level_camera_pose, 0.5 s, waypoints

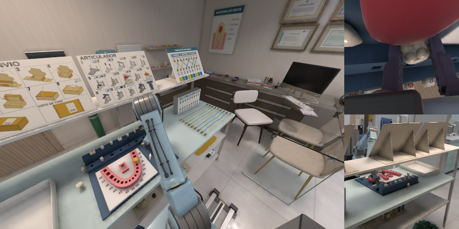R -193 651 601, -45 89 -4, -17 -13 -98, 28. Base. Camera 696, 0 56 83, 100 0 0
R452663400455589496483487402028 B500500500

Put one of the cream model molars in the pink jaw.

R449659394451587492544516412000 B500501500
